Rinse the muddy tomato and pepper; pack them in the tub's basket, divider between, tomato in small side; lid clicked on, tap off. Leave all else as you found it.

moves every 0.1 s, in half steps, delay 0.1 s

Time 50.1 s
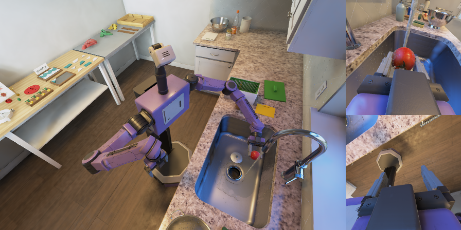C550 R467705330500600500432500426094e391686331 L614754362471522407404500530056e590707478

hold
L480486528511498505500
L460472560524494512500
L444458597535490517500
L438452618540490521500e489412629
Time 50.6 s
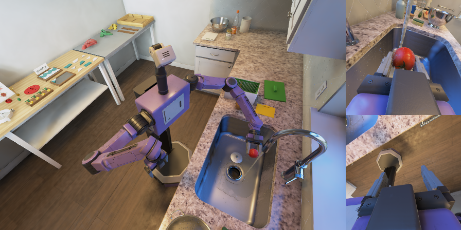C550 R468705330500600500432500426094e391686331 L611752367472529408404494527056e591703483

Re500500500 L443454622538488520500e476418622
L453458616535490517500
L462464606531490514500
L470466600529490514500
L473468594526490513500
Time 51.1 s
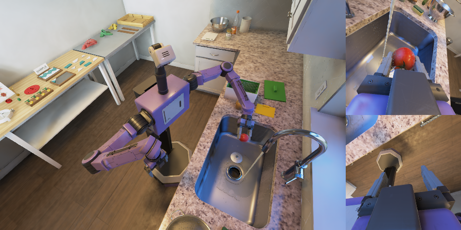C550 R467705330500600500432500426094e391686332 L600743391475548416404477515056e586687508

L478472591524490512500
L481474588522490510500
L484476587522490510500
L486478585523490508500
L490478586523490508500
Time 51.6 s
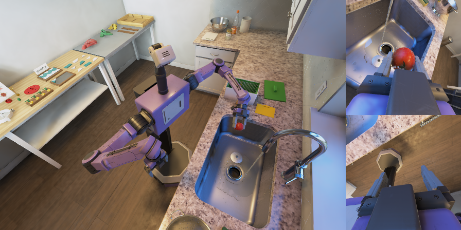C550 R467705330500600500432500426094e391686332 L596737410477559422405468503056e575690526

L491474597523488508500
L492470611526486511500e429558552
L493468628528482511500e421552550
L496468644532480511500
L499466655534478511500
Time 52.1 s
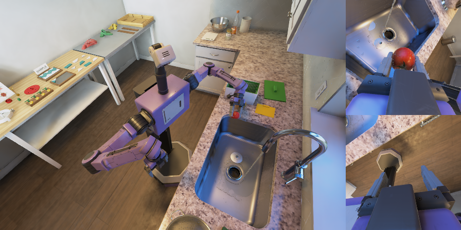C550 R467705330500600500432500426094e391686332 L594731432481570431408462487056e561703538

L503466662539476510500
L510466666539474510500
L516468669539472508500
L522470669539470508500
L528472671541468509500
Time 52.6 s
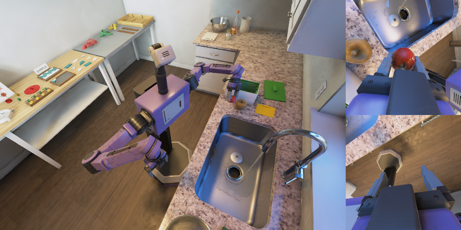C550 R467705330500600500432500426094e391686332 L595724465487584448416463461056e544707546

L536474669542464507500
L547478669542462505500
L560484665545458501500e489458510
L574490660548454498500e505462503
L590500646551448495500e528470495
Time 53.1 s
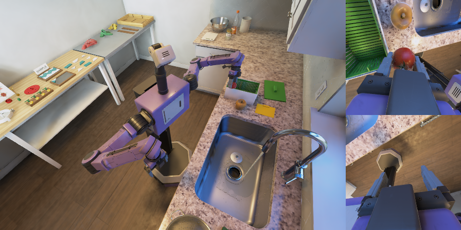C550 R467705330500600500432500426094e391686332 L604720500494596472432476431056e537699550

L600508625550446490500e544472489
L579510587537460491500
L549506548522478493500
hold
hold
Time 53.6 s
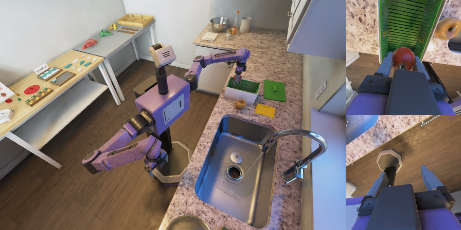C550 R468705330500600500432500426094e391686331 L619721520503600497454499411056e543694548

hold
hold
hold
hold
hold
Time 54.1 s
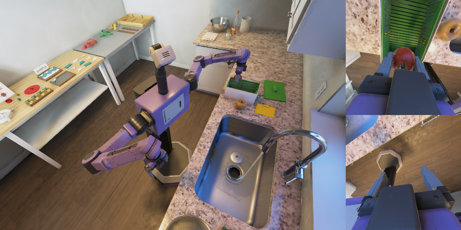C550 R467705330500600500432500426094e391686331 L619721520503600498454500411056e543694548

hold
hold
L498534501500498500500
L496572501
L494604500500498500500
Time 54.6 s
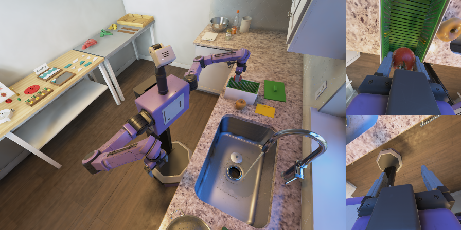C550 R467705330500600500432500426094e391686331 L619724520503600498454500411056e543694548

L496616501
L498618501e480546499
L500614500e485546496
L500594500
L500570500
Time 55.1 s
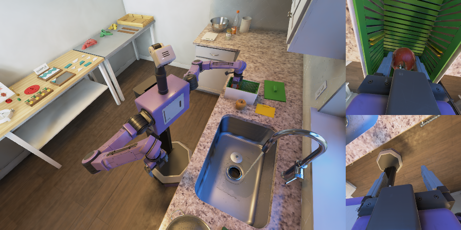C550 R467704330500600500432500426094e391686331 L619748521503600498455500411056e539703549

L498542499
L498524499500500500522
hold
L500504500
hold
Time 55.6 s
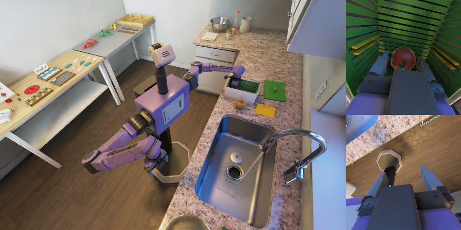C550 R467705330500600500432500426094e391686332 L619756521503600498455500411078e538706548

hold
hold
hold
hold
L500454500
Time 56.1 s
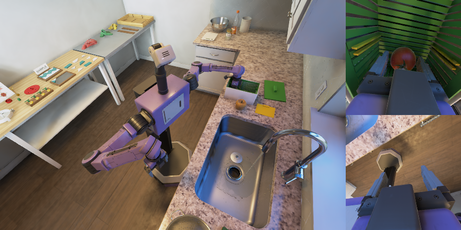C550 R467705330500600500432500426094e391686332 L619756521503600498455500411078e538706548

L500408500
L500370500e514462504
L499360498500498500500e520456501
L500364485501494498500e523454500
L500374469501486496500e528448497
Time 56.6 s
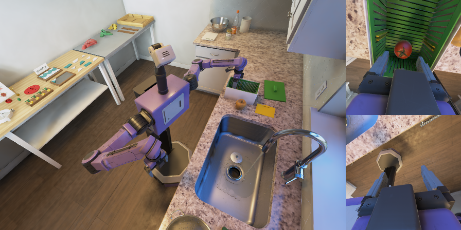C550 R467705330500600500432500426094e391685331 L619735520504600498455500410078e539701549

L501396432500476492500e528454495
L500420397499466487516e538458489
L498448365498460485500e546468483
L496474350498460485500
L494506348496460484500
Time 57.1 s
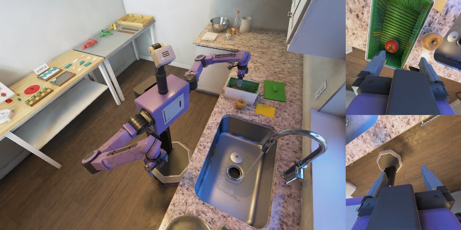C550 R467705330500600500432500426094e391686331 L619717503512599500475503403094e546692547

L497538354496462484500
L497574377494462484500
L499594402493466486500
L499580440495478488500
L500550469496488493500
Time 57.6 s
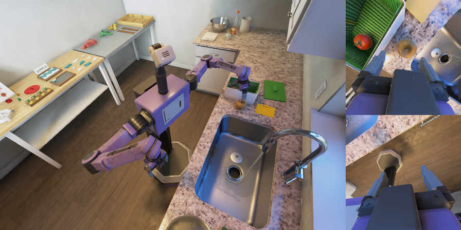C550 R467705330500600500432500426094e391686332 L618728476522598502502502400094e557689542

L499520489
L499506498498500499500
hold
hold
hold
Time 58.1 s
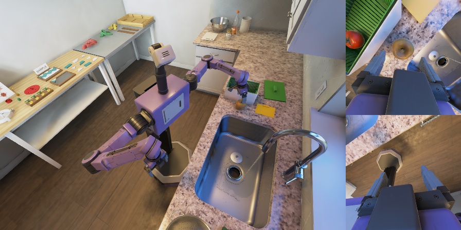C550 R467705330500600500432500426094e391686332 L618732474524597501505500400094e558690541

hold
hold
L500500500
hold
hold
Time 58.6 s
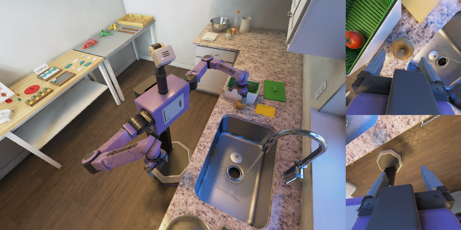C550 R467705330500600500432500426094e391686332 L618732474524597501505500400094e558690541

hold
hold
hold
hold
hold
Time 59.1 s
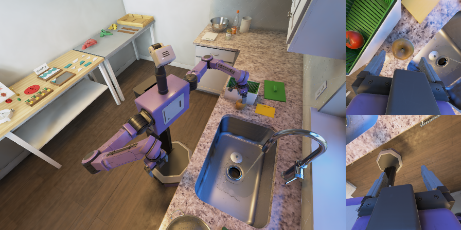C550 R467705330500600500432500426094e391686332 L618732474524597501505500400094e558690541

hold
hold
hold
hold
hold
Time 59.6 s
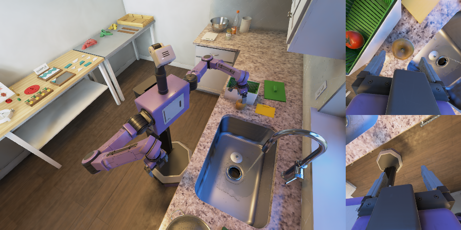C550 R467705330500600500432500426094e391686332 L618732474524597501505500400094e558690541

hold
hold
hold
hold
hold
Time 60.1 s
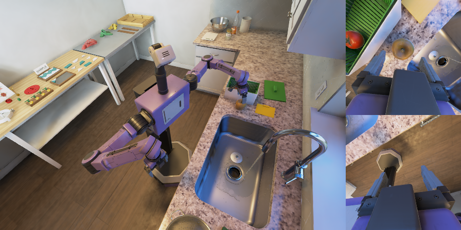C550 R467705330500600500432500426094e391686332 L618732474524597501505500400094e558690541

hold
hold
hold
hold
L510534503
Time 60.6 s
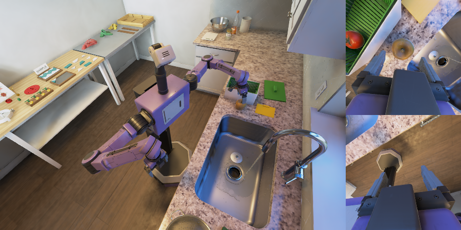C550 R467705330500600500432500426094e391686332 L618732474524597501505500400094e558690541

L519568505
L525588507
L524584504
L520576503
L516568502
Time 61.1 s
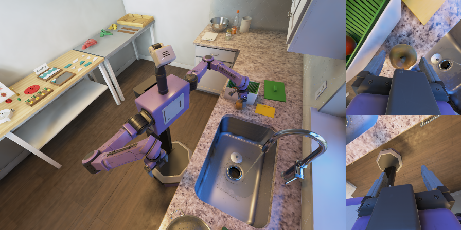C550 R467705330500600500432500426094e391686332 L622745474524597501505500400094e558690541

L512550501
L508530500
L504514499
hold
hold
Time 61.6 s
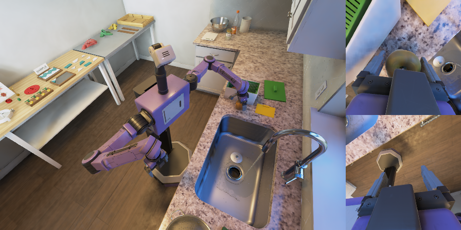C550 R467705330500600500432500426094e391686332 L624754475524597501505500400094e560691540

L500500500500500500493
hold
L500500500500500500493
hold
L499500502500500500493
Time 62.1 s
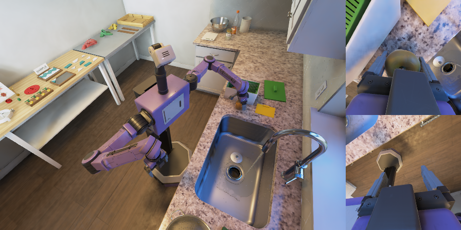C550 R467705330500600500432500426094e391686332 L624754475524597501505500400082e560691540

hold
L500500500500500500493
hold
L500500500500500500493
hold
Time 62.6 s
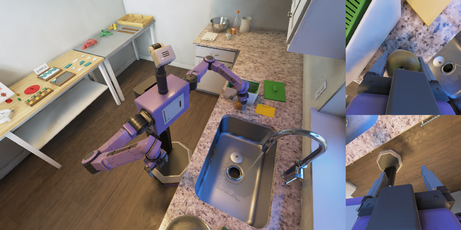C550 R467705330500600500432500426094e391686332 L624754475524597501505500400078e560691540

hold
hold
L500458500
L497418495498500501500
L493396473493500511500
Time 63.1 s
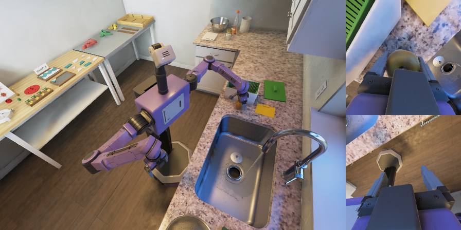C550 R467705330500600500432500426094e391686332 L624751475524597501505500400078e560691540

L484404444483500525500
L474424402472500542500
L465442367463498556500
L457458342456496565500
L454468329451490570500
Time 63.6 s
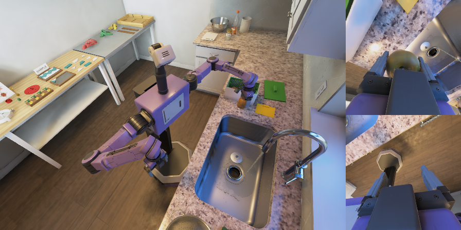C550 R467705330500600500432500426094e391686332 L620734458500599485508485401078e567690534

L453478324451484570500
L455488323451480570500
Re500500500 L461500324453474568500e552516421
L471512327453470568500
L480524331458464567500
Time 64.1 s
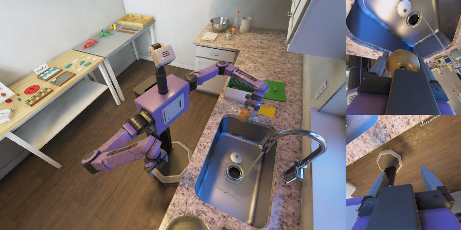C550 R467705330500600500432500426094e391686332 L611731422460577451533463413078e581689517

L489534338459460568500
L499544345464456567500
L509554354468454568500
L519564364472450567500e512582414
L525574374476448568500
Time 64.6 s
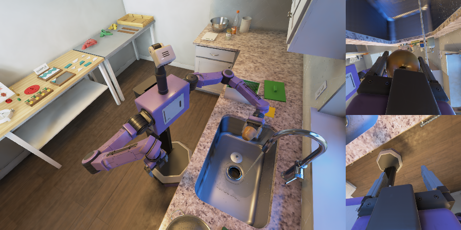C550 R467705330500600500432500426094e391686332 L610739389449537422572468438078e588698500

L531584388478446567500
L534584403483448564500
L525566434490462545500
L516542463495478526500
hold
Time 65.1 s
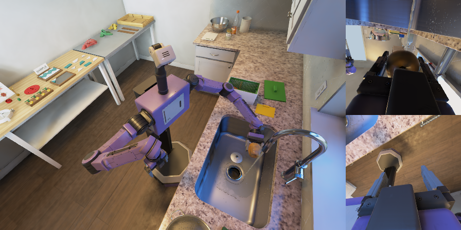C550 R467705330500600500432500426094e391686332 L615754369468508405595498468078e587716484

hold
hold
hold
hold
hold
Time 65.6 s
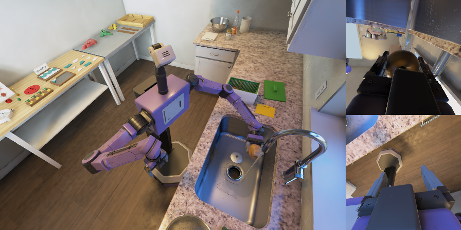C550 R467705330500600500432500426094e391686332 L616756368471507405596500471078e586718482

hold
hold
hold
hold
hold
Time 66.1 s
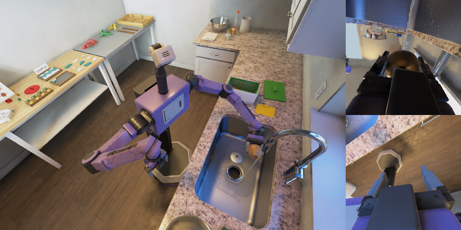C550 R467705330500600500432500426094e391686332 L616756368471507405596500471078e586718482

L492500475
L484500452
L478498434
L479498437
L484498450
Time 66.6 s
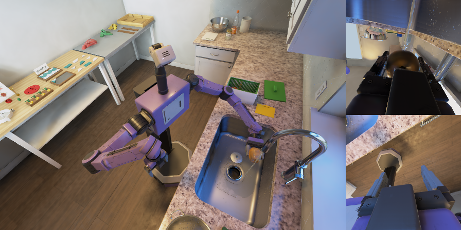C550 R467705330500600500432500426094e391686332 L614756361470507405595500470078e586719477

L490500468
L493500480
L496500484
L494498484
L494498482
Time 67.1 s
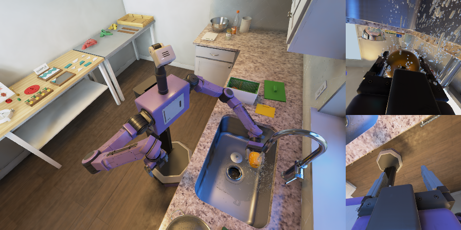C550 R467705330500600500432500426094e391686332 L612756354471507405596500470078e585719471

L494500482
L494500484
L494500484
L494498484
L494498484
